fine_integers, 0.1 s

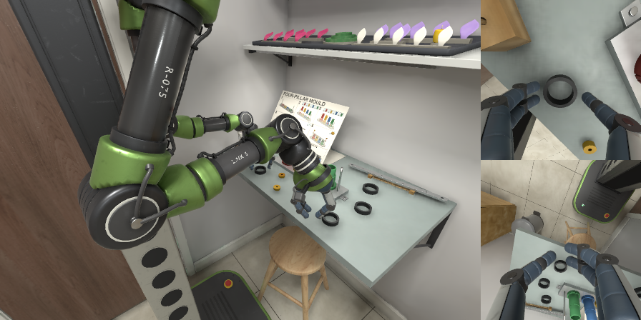R 271 -270 1037, 10 -3 -99, -46 89 -7, 13, tips 0 -16 146, 12 14 147, -12 14 147. L 427 180 891, 0 0 -100, 77 -64 0, 63, tips 0 41 145, 12 -40 147, -12 -39 146. Base. Camera -102 -568 1484, 42 74 -52, 84 -53 -8
27099,-27027,103707,-7197,29629,-752,1299,0,-1592,14575,1152,1411,14685,-1151,1423,14653,42669,18034,89087,-28444,-13251,-12,6350,0,4108,14539,1151,-3959,14667,-1152,-3944,14623,0,0,0

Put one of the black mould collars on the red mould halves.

27093,-27026,103708,-7196,29626,-751,1263,0,-1584,14578,1152,1398,14639,-1152,1434,14649,42614,18035,87868,-28443,-13249,-53,6406,0,4135,14540,1152,-3994,14669,-1151,-3979,14626,-10,2,1
